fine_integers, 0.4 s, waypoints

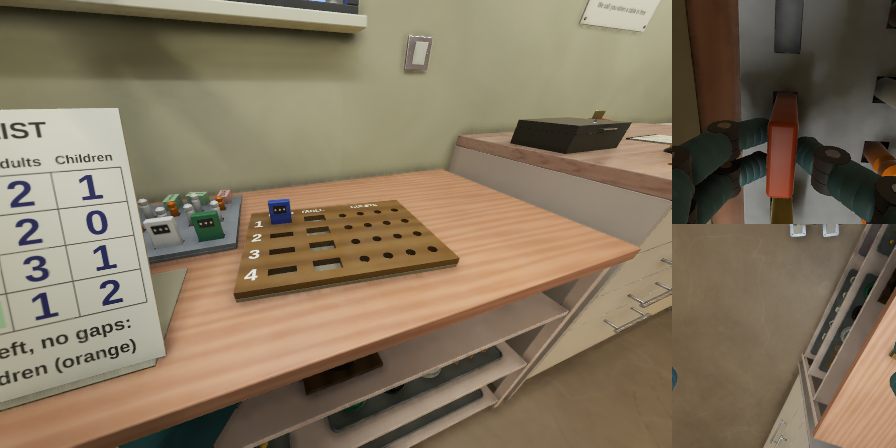R 318 -192 1294, 0 0 -100, 0 100 0, 126, tips 0 -75 146, 12 74 147, -12 74 147. L 49 628 845, 0 0 -100, 45 89 0, 11, tips 0 13 145, 12 -15 146, -12 -15 146. Base. Head 46 30. Camera 171 65 1060, 60 62 -51, 72 -70 0
31825,-19178,129388,6,31409,-18,12610,0,-7488,14559,1151,7363,14674,-1152,7363,14674,4879,62773,84494,7265,30543,-9,1087,0,1335,14473,1152,-1459,14603,-1151,-1464,14605,0,0,0,8004,5323

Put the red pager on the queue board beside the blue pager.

31760,-19220,129418,16,31412,3,12610,0,-7487,14559,1152,7360,14675,-1152,7360,14675,5596,62077,89494,7134,30565,20,0,0,284,14109,1152,-649,14331,-1151,-655,14334,-12,-2,1,7997,5322
